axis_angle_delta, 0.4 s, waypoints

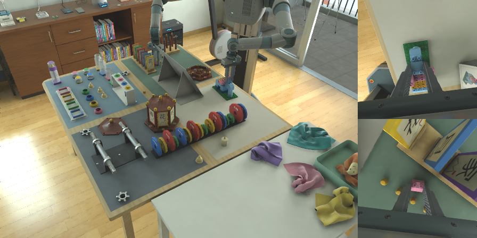R 494 -539 801, 0 1 -100, -3 -100 -1, 31. L 617 120 904, 0 1 -100, 81 -58 0, 31. Base. Camera 2344 649 2024, -68 -36 -64, -47 88 0

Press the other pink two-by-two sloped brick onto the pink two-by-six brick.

right position: 0.1 0.0 5.1; gripper: 0.0
left position: 0.0 0.0 -0.1; rotation: -0.60 0.80 -0.04 0.2; gripper: 0.0
base: 0.0 0.0 0.0
